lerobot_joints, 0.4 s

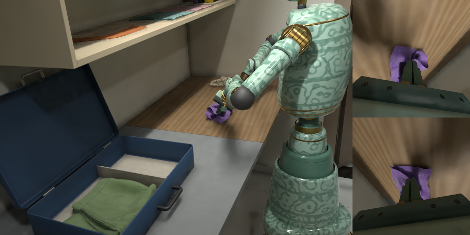R joints 61 44 -96 122 40 -74 21, 419 -112 58, 50 25 -83, -85 0 -52, 1. L joints 47 47 -79 120 40 -63 3, 429 109 62, 49 -38 -78, 85 1 53, 2. Torso joints 348. Base. Camera -104 1672 748, 41 -82 -39, -91 -41 -9
{"right_j1.pos": 61.1, "right_j2.pos": 44.0, "right_j3.pos": -96.1, "right_j4.pos": 121.8, "right_j5.pos": 40.2, "right_j6.pos": -73.8, "right_j7.pos": 20.6, "right_grip.pos": 1, "left_j1.pos": 47.2, "left_j2.pos": 47.2, "left_j3.pos": -79.0, "left_j4.pos": 120.1, "left_j5.pos": 39.7, "left_j6.pos": -62.7, "left_j7.pos": 3.0, "left_grip.pos": 2, "t1.pos": 348.2, "forward.pos": 0.0, "left.pos": 0.0, "turn_left.pos": 0.0}

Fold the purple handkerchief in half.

{"right_j1.pos": 71.0, "right_j2.pos": 42.7, "right_j3.pos": -95.0, "right_j4.pos": 120.7, "right_j5.pos": 59.9, "right_j6.pos": -75.8, "right_j7.pos": 16.2, "right_grip.pos": 0, "left_j1.pos": 56.4, "left_j2.pos": 49.1, "left_j3.pos": -78.6, "left_j4.pos": 120.0, "left_j5.pos": 59.7, "left_j6.pos": -64.3, "left_j7.pos": -2.6, "left_grip.pos": 0, "t1.pos": 349.2, "forward.pos": 0.0, "left.pos": 0.0, "turn_left.pos": 0.0}
